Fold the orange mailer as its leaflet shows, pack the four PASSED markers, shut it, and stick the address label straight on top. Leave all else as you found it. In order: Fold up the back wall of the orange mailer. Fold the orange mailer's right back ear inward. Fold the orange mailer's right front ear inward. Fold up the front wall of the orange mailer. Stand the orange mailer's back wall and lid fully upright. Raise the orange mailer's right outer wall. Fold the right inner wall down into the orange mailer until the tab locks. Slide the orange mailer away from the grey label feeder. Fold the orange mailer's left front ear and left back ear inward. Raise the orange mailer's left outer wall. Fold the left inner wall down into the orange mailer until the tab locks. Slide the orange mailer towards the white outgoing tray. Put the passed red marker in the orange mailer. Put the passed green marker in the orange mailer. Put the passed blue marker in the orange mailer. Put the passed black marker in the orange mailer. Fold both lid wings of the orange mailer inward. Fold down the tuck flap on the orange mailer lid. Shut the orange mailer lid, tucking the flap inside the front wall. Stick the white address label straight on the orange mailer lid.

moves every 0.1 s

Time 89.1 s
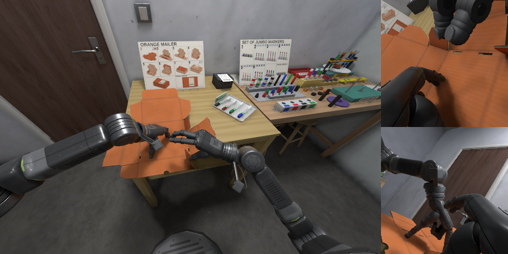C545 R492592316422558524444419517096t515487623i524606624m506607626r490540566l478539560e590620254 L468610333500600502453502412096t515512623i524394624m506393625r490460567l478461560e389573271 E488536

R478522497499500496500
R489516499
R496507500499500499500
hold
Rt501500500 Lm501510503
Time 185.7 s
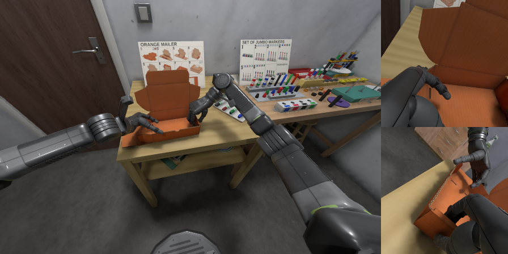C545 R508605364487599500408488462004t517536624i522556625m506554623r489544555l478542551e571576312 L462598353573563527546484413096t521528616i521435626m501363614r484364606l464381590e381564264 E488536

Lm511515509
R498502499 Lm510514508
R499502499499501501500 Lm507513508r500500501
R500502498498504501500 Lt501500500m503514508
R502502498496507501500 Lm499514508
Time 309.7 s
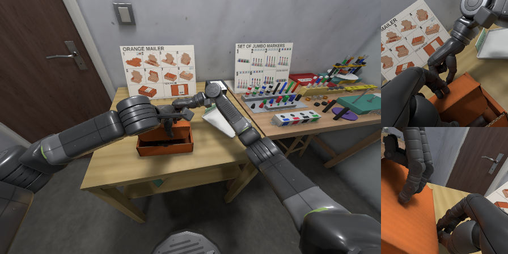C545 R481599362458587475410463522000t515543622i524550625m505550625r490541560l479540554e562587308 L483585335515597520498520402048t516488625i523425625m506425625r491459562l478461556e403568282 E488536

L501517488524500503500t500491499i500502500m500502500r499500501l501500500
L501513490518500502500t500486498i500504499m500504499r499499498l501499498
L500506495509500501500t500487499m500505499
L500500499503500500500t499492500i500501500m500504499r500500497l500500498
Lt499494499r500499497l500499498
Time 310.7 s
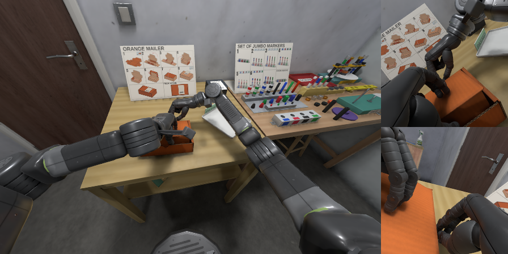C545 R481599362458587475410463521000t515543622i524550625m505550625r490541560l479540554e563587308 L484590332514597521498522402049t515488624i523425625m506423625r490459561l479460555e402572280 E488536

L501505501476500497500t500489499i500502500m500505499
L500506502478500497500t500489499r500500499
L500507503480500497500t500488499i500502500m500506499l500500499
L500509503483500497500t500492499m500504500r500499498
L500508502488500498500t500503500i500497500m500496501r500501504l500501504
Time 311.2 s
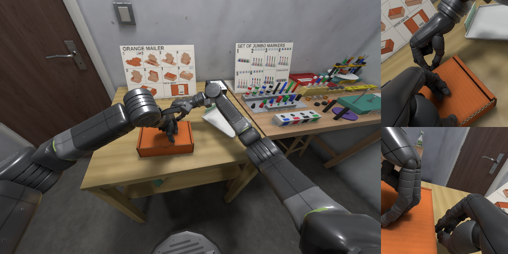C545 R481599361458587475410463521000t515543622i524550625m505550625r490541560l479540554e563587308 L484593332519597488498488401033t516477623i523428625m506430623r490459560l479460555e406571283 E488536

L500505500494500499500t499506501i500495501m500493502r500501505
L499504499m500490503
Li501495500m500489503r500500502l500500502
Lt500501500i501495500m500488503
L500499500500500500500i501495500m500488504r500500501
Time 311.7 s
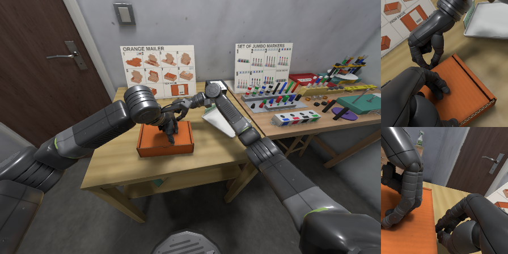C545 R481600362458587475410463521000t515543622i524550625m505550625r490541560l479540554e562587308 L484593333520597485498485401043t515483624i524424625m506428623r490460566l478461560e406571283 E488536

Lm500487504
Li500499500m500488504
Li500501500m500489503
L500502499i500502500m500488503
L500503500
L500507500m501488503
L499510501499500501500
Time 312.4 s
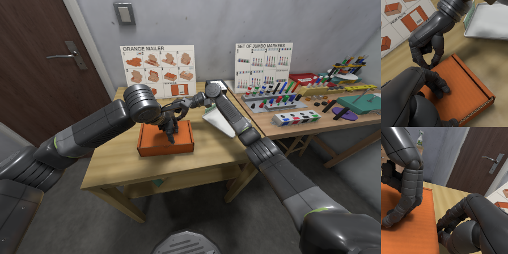C545 R481599362458587475410463521000t515543622i524550625m505550625r490541560l479540554e563587308 L484593333520597486498486401044t515483624i524423625m506425625r490460566l478461560e407571283 E488536

L499511500
Lm500486504
Lm500484504
hold
Lm500483504
L500504499m500482505
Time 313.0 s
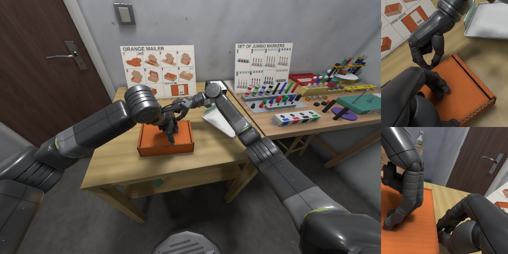C545 R481599362458587475410463522000t515543622i524550625m505550625r490541560l479540554e562587308 L484593333519597486498486401044t515483624i524423625m507426624r490460566l478461560e407571284 E488536

L500495499499500500500m499481505
L500491500500500500500m499481505
Lm499484503
L500497499
Lm500498499
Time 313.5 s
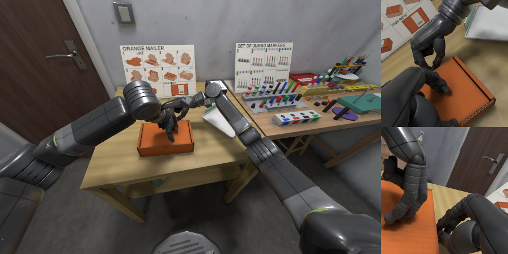C545 R481599361458587475410463521000t515543622i524550625m505550625r490541560l479540554e563587308 L484591333519597485498486401052t515483624i524423625m506410629r490460566l478461560e407569284 E488536

Lm501501499
Lm501508498
Lm500512498
Lm500510498
R501498501i499499500r500500501l500500501 L500496499t500496500i500504500m500502499
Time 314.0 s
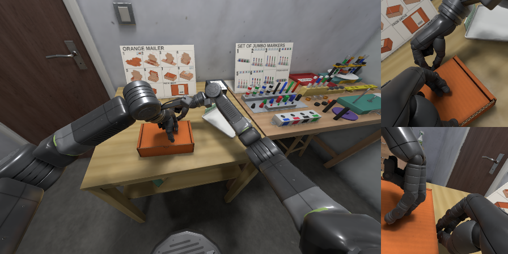C545 R481599361458587475410463521000t515543622i524550625m505550625r490541560l479540554e563587308 L484591333519597486498486401046t515484624i524423625m506421626r490460566l478461560e407569284 E488536

R504494506t499494501i501505501m500506500r500500502l500500502 L500488500i500505500m500504499
R510484508t499485502i500514501m501515501r500498503l500499504 L498476500501500500500t500496500i500505500m500505500
R521466506t499482501i501518501m501518501r500498504l500499504 L494465501502503500500t500496500i500505500
R532455505501502501500i500515500m501513500 L485465502505509500500t500496500i500505500m500505500
R539456510503508503500i499507499r500500502 L470479506508519501500t500496500i500505500m500505500
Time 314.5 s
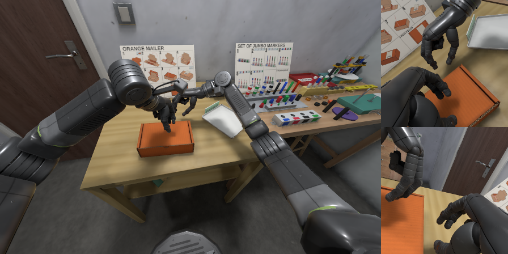C545 R491586365457587477411462523028t514526624i525568627m506568626r490539565l478539559e566582310 L480578334518598488491490401032t515477624i524432625m506428625r490460566l478461560e406564284 E488536

R543470519505516505500t501498501r500501501 L457497508511527501500t500496500i500505500m500505500
R547485532507524508500i499501499r500501501 L450506510513531501500t500496500i500505500m500505500
R549494540509530510500 L449507509514532501500t500496500i500505500m500505500
R551500542510533511500e534518477 L450506509514532501500t500495500i500505500m500505500
R552500542511533511500 L450506509513532501500t500495500i500505500m500505500
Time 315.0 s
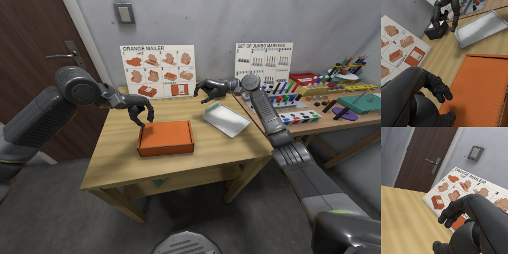C545 R514580384441580513435444552030t514524625i523569626m506569625r490540566l478539559e583586302 L456581340513599502442510419018t515471625i524440625m506436625r490460566l478461560e388569270 E488536

R552503541510531510500 L451506509513531501500t500495500i500505500m500505500
R553506541510531510500 L457506509512527501500t500495500i499505500m500505500
R554509540510529510500 L475503505508516501500t500495500i499505500m500505500
R556511540509528510500 L491500501t500495500i500506500m500506500
R555513540509528509500 Lt500495500m500506500
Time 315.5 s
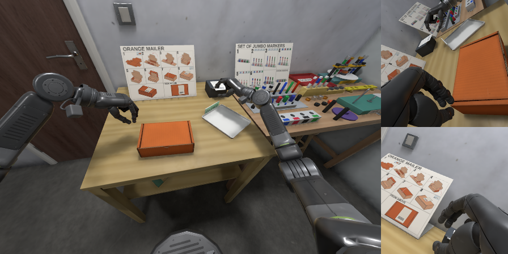C545 R542583406445564554477427564030t515524625i523570626m506569625r490540566l478539559e589594294 L442583343514598511420518442002t515463625i524448626m506444626r490460566l478461560e383572263 E488536

R547512534508524507500 Lt500495500m500506500
R526507519504514504500 Lt500495500
Lt500495498i499503499m500503498l501500499
R499499500 Lt501487495i498507497m499506496r500500498l501499498
Lt502482492i497509496m499509495r500500497l501500497
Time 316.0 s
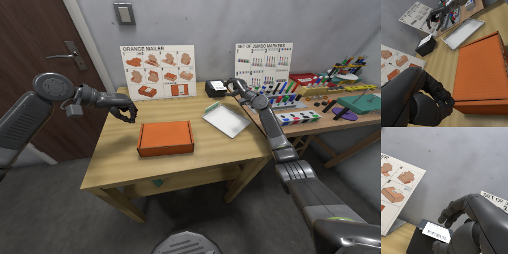C545 R552586414453559566492423563030t515524625i523570626m506569625r490540566l478539559e587597293 L442583343514598511420518442000t515457624i524451625m506450624r490460565l479461558e383572263 E488536

Lt501492497i499504498m500504498r500500497l501500497
Lt501498500i500501500m500500501r500500497
Lr500500497l500500498
R498498499 L500500499t500497499i499502499
Lt500497499m500502499r500499498l500499499
hold
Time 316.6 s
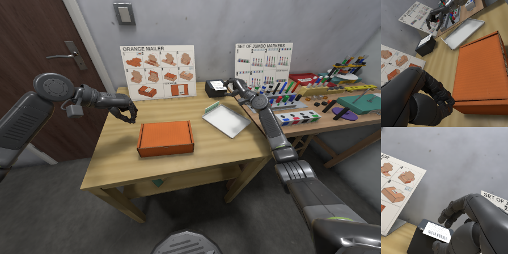C545 R551586414453559566492423563030t515524625i523570626m506569625r490540566l478539559e587597293 L442583343514598511420518442000t515458624i524450625m506449625r490460560l479460555e383572263 E488536

Lr499499500
Lm500501499
R500499499t500503500i500497500m500498500
R499507512501500500500t501504499i500498499
R498516529501501501500t501511498i500494499m500495499r500500499l501500499
R495517532501500501500t500501500i500499500m500499500r499500500l501500500
R495510524t501508498i500496499m500496498r500500499l500500499
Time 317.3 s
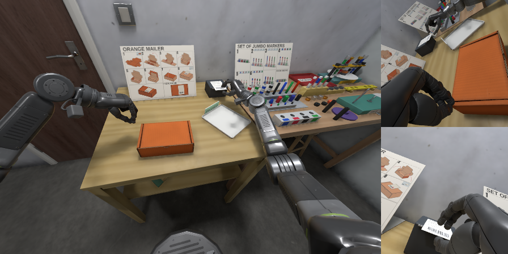C545 R551591423452558566493422563018t515532624i523565625m506566625r490540565l479539559e577594300 L442583343514598511420518442000t515458624i524449625m506449625r490459560l479460555e383572263 E488536

R497504516t500497501i500500501m500500501r500500501l500500501
R498503513m500500501
R498502508m500501501
hold
Rt500499500
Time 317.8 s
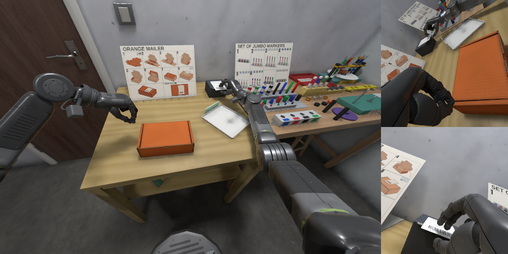C545 R549593429452558566492422562021t515529624i523565626m506565625r490540566l479539560e571588306 L442583343514598511420518442000t515458624i524449625m506449625r490459560l479460555e383572263 E488536

hold
hold
Ri500500499
hold
hold
R501498498
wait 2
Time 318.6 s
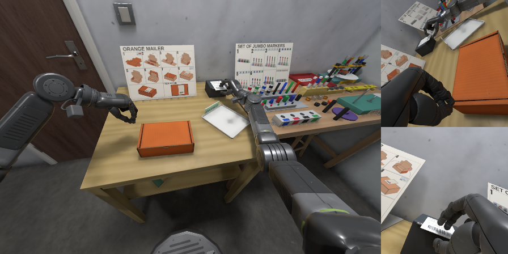C545 R550593429452558566493422562021t515529624i523565625m506565625r490540566l479539560e571588306 L442583343514598511420518442000t515458624i524449625m506449625r490459560l479460555e383572263 E488536

hold
R499498499t500505500i500497500m500495500
R499498500i500496500
Rt500505500m500495500
Rt500505500i500496500m500495500
R500499499t500504500i500496500m500495500
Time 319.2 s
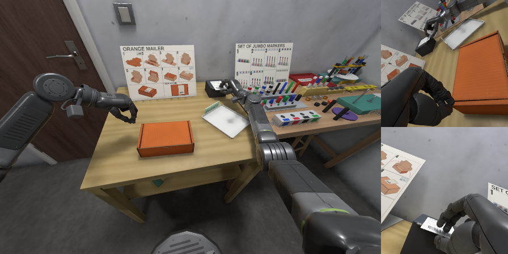C545 R550593429452558566492422562010t515535624i524561625m506559626r490540566l479539560e571587306 L442583343514598511420518442000t515458624i524449625m506449625r490459560l479460555e383572263 E488536

Rt500504500i500496500m500494500
Rt500505500i500496501m500499500
R500498499t500501499i500496500m500500499
R499492500i500494500
R499484502t500506498i500497499m500495498
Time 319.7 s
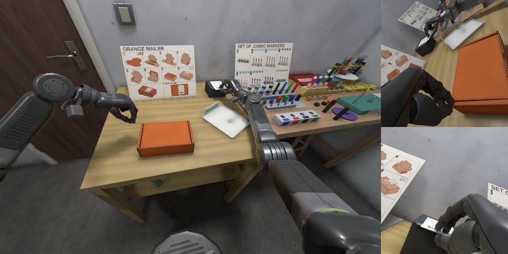C545 R550592429452558566492422562004t516536624i524554626m506557626r490540566l479539560e571587306 L442583343514598511420518442000t515458624i524449625m506449625r490459560l479460555e383572263 E488536

R499477504t501514496i499495498m499492497r500500497l500501498
R499473506t501521493i498493496m499490496l501500497
R499466506t502519493i498491496m499491496r500500497l501500497
R498459505r500500497l501500497
R494460497i497490496r500500497
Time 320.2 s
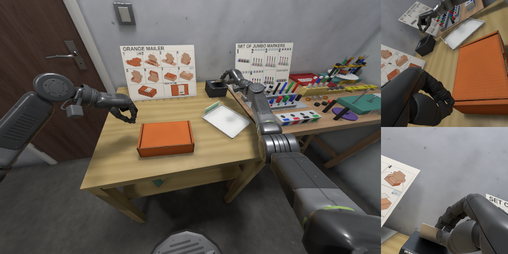C545 R549578433452558566493422562000t516543623i524553625m506553625r490540563l479539556e571579310 L442583343514598511420518442000t515458624i524449625m506449625r490459560l479460555e383572263 E488536

R489468487500501500500r500500497l500500498e517504494
R480482472r500500497l500500498e524523483
R474492461501501500500t502517493i498489495l500501498e524532477
R467498451r500501497l500501498e515539473 L509500500499501501500
R464497447501500501500e501541473 L521502501498501503500
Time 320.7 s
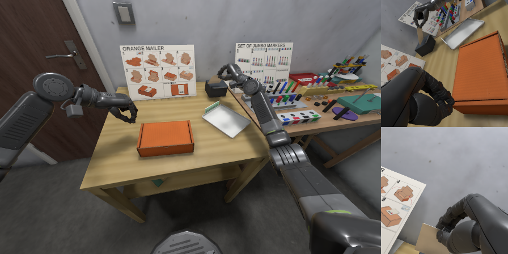C545 R539570419454558568493422562000t515543623i523553625m506553625r490540558l479540553e581589301 L443583343514598511420517442000t515458624i524449625m506449625r490459560l479460555e383572264 E488536

R463498445 L531504502498501505500
R464499445500501501500i498490496r499501499l500501499 L534505503498500505500
R466498445 L534505503498500505500e517494519
R466498445500501501500 L533504502498500505500
R476498461t501517493r500502499 L523502501
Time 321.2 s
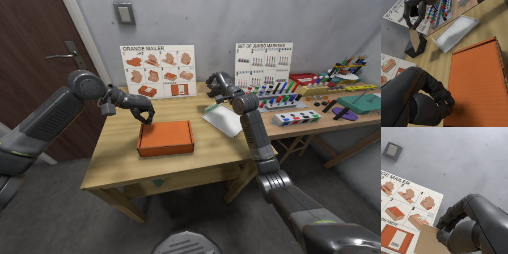C545 R521570392454556569494421561000t515543623i523553625m506553625r490542557l478541551e572609288 L459586345505600506419508442000t515458624i524449625m506449625r490459560l479460555e391569273 E488536

R488499481 L511501500
R498499496500500500500 L502500500500500500500
hold
L500499499
hold
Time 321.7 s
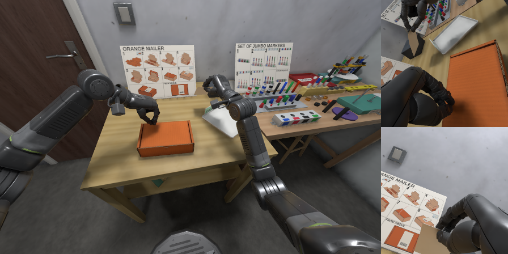C545 R518570388454556569495421561000t515543623i523553625m506553625r490543556l478541551e570612286 L462586345504600506418507443000t515458624i524449625m506449625r490459560l479460555e393569275 E488536

hold
hold
L499498499
hold
hold
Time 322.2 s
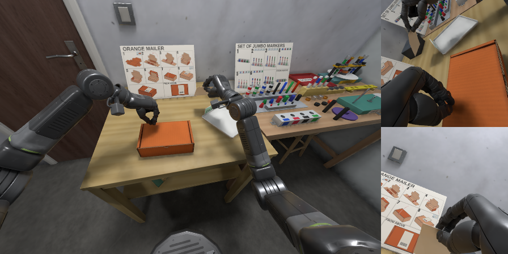C545 R518570388454556569495421561000t515543623i523553625m506553625r490543556l478541551e570612286 L461586345504600506418507443000t515458624i524449625m506449625r490459560l479460555e393569275 E488536

hold
R488499481
R475499463
R467499451 L500499498
R468498451501501500500e476518478
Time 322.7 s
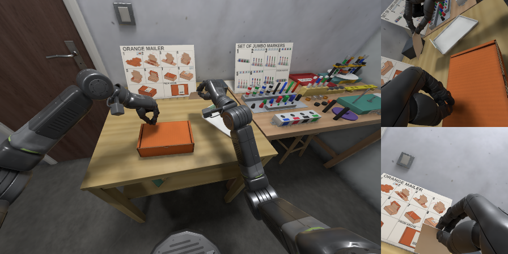C545 R509570374455556569495421561000t515543623i523553625m506553625r490543556l478541551e564617281 L461586345504600506418507443000t515458624i524449625m506449625r490459560l479460555e393569275 E488536

R469498452e490512483
R470498452500501500500e496508487
R470499453500501500500e500505491
R469499453e501503495
R469499452e501501499
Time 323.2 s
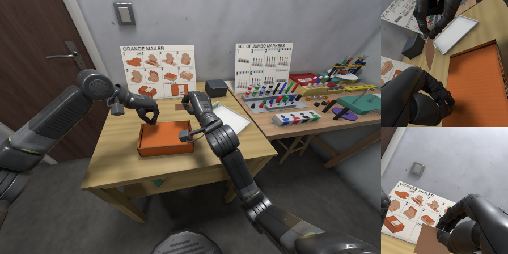C545 R494569351456555571496420560000t515543623i523553625m506553625r490543556l478541551e560622274 L461586345504600506418507443000t515458624i524449625m506449625r490459560l479460555e393569275 E488536

R469499452500500500500e496500501
R470500454501501500500e494498505
R473502459e496496508
R483510474e503499502
R492519489e508504492
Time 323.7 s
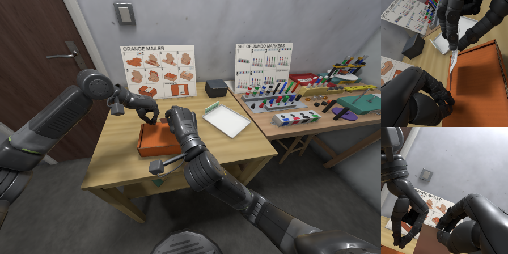C545 R482572333457555572497420559000t515543623i523553625m506553625r490543556l478541551e559621276 L461586345504600506418507443000t515458624i524449625m506449625r490459560l479460555e393569275 E488536

R498526499e512507484
R499525502e513506484
R500516501
hold
hold
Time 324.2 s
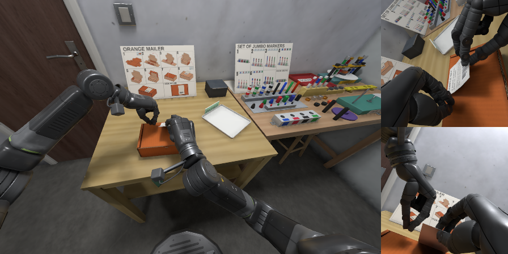C545 R481581333457555571497420560000t515543623i523553625m506553625r490543556l478541551e563624270 L461586345504600506418507443000t515458624i524449625m506449625r490459560l479460555e393569275 E488536

hold
hold
R501499500
Rt500516493m500491495
R501499500
R501499500
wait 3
R501501497 L509500500
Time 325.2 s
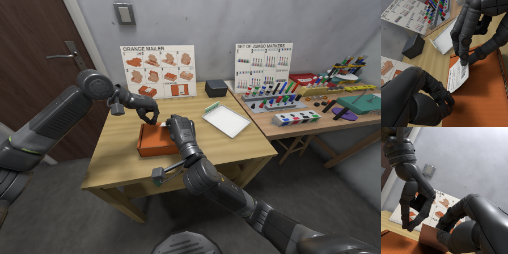C545 R481581334457555571497420560000t515543623i523553625m507553624r490543556l478541551e564623270 L461586345504600506418507443000t515458624i524449625m506449625r490459560l479460555e393569275 E488536

R501503494500499500500 L517501502
R502508492 L523502502
R502512492 L523502503
R502516492 L523502502
R501518492 L521503502
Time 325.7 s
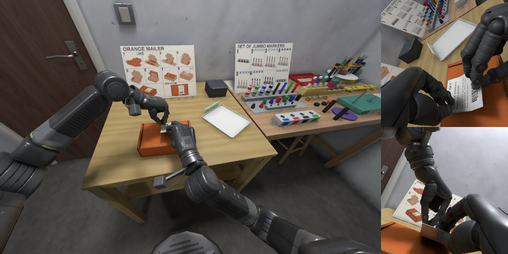C545 R482586330456555571496420560000t515543623i523553625m507553624r490543556l478541551e566625265 L472588347504600506418507443000t515458624i524449625m506449625r490459560l479460555e399570279 E488536

R501517494 L519507500
R500514496 L516511499
R500508498 L509514498
L504515499500500501500
L500516499499500502500
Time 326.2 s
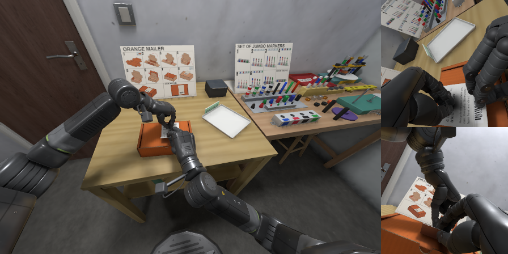C545 R482592329456555571496420560000t515542623i523553625m507553624r490543556l478541551e569627260 L477594347504600506418506443000t515458624i524449625m506449625r490459560l479460555e403573281 E488536

L499516499498500502500i499503499
L499516498498500502500t501494498i499506499m500503499r500500501l500500501
L499516499
hold
hold
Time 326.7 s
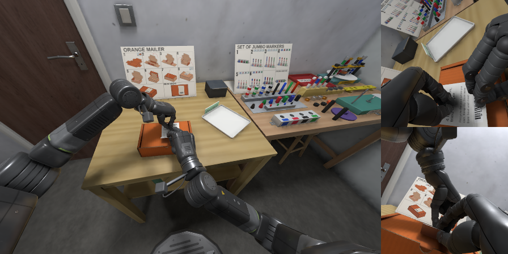C545 R482592330456555571496420560000t515542623i522553625m507553624r490543556l478541551e569627260 L477594347503600506418505443000t515457624i524451625m506449625r490459561l478460556e403573282 E488536

R500495499t501509497i500495498m499496498e499499505
R500492499500501500500t501500500i500499500m500499500 Lr500500501l501501501
R500490498498501500500t500499500i500501500m500501500
R500489496496501500500t501500499i500502500m500502500
R501489492493500500500t501501499i500504500m500504500
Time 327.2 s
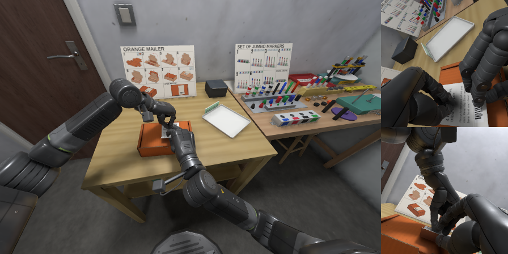C545 R482590329457558570497422563004t512535625i523554625m507554624r490543556l478541551e566626262 L477594347503600505418505443000t515457624i524451625m506450625r490459562l479461557e403573281 E488536

R502489486489500499500t502502498i500504500m500504500
R503491481485500498500t503497498i500509500m500509500r500498504l500499502e479499510
R503492479482499497500t505491498i500514500m500513501r500499503l500498505e478495519 L497515501
R504494483485500489500t506486498i501516500m500516501r500498506e479489531 L496510502500500501500i498503499
R505496489488501481500t505488499r500499505e474485536 L496504502501500500500t499493497i498504498m500503498
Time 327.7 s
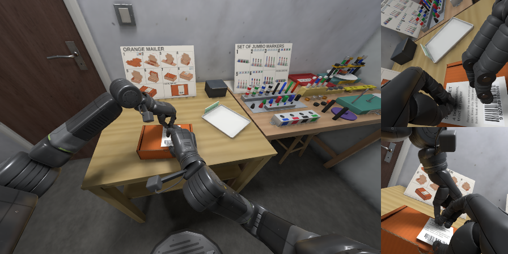C545 R483588321465576554490440579034t516521623i523571625m507571625r490541561l478539556e558625270 L478594347503600505418505443000t516456623i524450626m506450625r490459562l479461557e403573282 E488536

R505503498490502475500t500494500r500500504l501500502e470483535 L498498500
R503504500491502475500t499500501r500500502e471483529 L499493500501500499500t500491497i498505498m499504498
R502502499494501484500r500500502l501500502 L500492499t501490497i498506498r500500499l500499499
R502499498498501493500l500500502 Lt501489496i497506497m499505498
Rr500500502 L501497497t501488495i497507497m500505497
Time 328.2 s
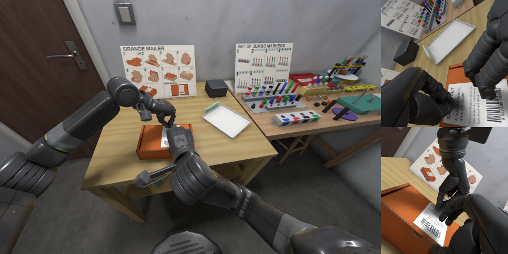C545 R486590320489588546477452585040t515519624i524574625m507574625r490541565l479539559e548618280 L478592346504600506418507443000t515456623i524450625m505451625r490459562l478460556e403572281 E488536

Rl500500501 Lt501487495i497508497m500506497
Lt502487494
Lt502486494i498509496m500507496r500499499l500500499
Lt501488495i498508496m500505497r500499497l500499498
R500500499 L501499500t500498499i500503499m500501500l501499498
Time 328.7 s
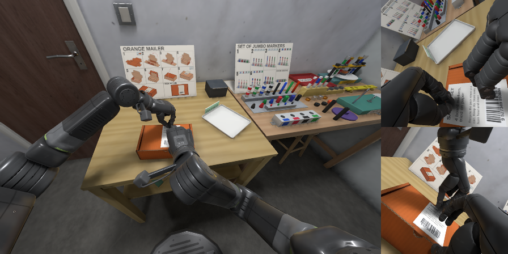C545 R486590320489588546478452585040t515519624i524574625m507574625r490541566l478539559e548618280 L477592346504600506418507443000t515455623i524449625m506451624r490458560l478459554e403572281 E488536

R500501500 Lt500501500i500501500m499499501r500499497l501499498
Lm499499500r500500499l500500499
Lr500500501l500501500
Lt500499499i499502499l500501501
Ll501501501
R500505496500501500500 L502498492500502500500m500501500r500500501l501500501
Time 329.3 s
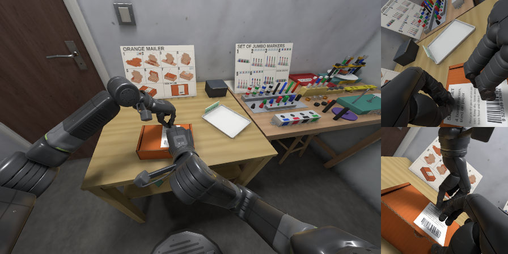C545 R486590321489588546478452585040t515519624i524574625m507574625r490541566l478539559e548619280 L478592346504600506418507443000t515457623i524449626m505449625r490458559l478460554e403572281 E488536

R500516490500504500500 L504496480500504500500
R499523489500504500500 L505495468500505500500
R500520493 L505498461
R500516498499501500500 L503504466m501500500
R501516499497500500500 L502509480e491505492
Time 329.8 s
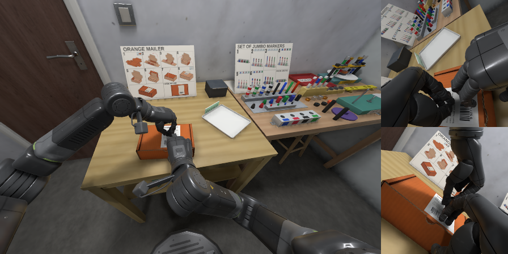C545 R485598318490588547481452586040t515519624i524574625m507575625r490541566l478539559e551622274 L479591333504600506415507448000t515457623i524449625m505450625r490458560l479460554e398574277 E488536

R501517500496500499500 L501511493
R500517501m499497501 L500511500499500501500
Rm499494501 L499508506
R500515503i500496501m499493502 L499503514
Ri500495501m500492502 L498503522t502484494i498508497m499507496r500501501l500500501
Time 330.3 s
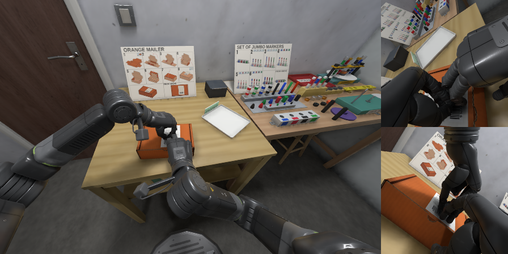C544 R485599318489587548482451585045t515519624i524579625m506581625r490541566l478539559e552623274 L479594333504600506415506448000t515458623i524450625m506450625r490458560l479460554e397575277 E488536

Ri500493500m500489501 L498503525t504470484i495515492m498514491r500500499l500501500
Ri500491499m500487500 L498503525t505465480i494518491m498516490r500499498l500500498
Rm499486500 L497503524t505466480m498516490r500499497
Ri499490499m499485500 L497503525t505467480
Ri499490499m499484500 L498503525t505467479i494517490m498516489r499499498l500499499
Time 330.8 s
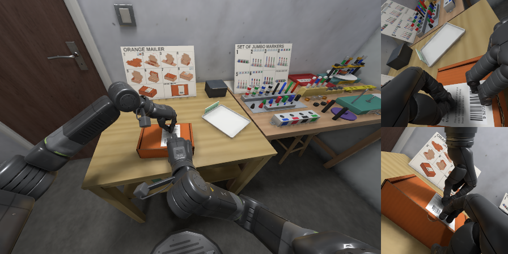C545 R485599318489587549482450585045t515519624i524578626m506581626r490541566l478539559e553623274 L478594344504600506415506448000t515452622i524452625m506452624r490458558l478460553e402574281 E488536

Ri499490499m499483499 L498503520i494518490l500499499
Ri499490498m500482498 L499503512t505471483i495515492m498514491l500499499
Rm500482498 Lt505471481r500499498l500499498
Ri499490498m500481497 Lt503478487i497511495m498510494r500499498
Rm499480497 Lt501487492i499507497m498506497r500499498l500499498
